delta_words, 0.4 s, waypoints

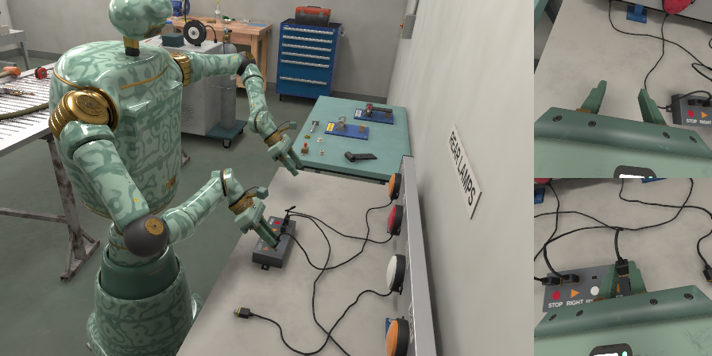R 55 695 885, 67 71 -19, -21 -6 -97, 20. L 147 658 1248, 66 71 -24, -34 1 -94, 56. Base. Camera 792, 3 49 87, 100 -6 0

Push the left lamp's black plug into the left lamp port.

R right 3 up 2 away 15 tipnear 2 cw 1 tipright 16 close 20 L right 0 B500500500
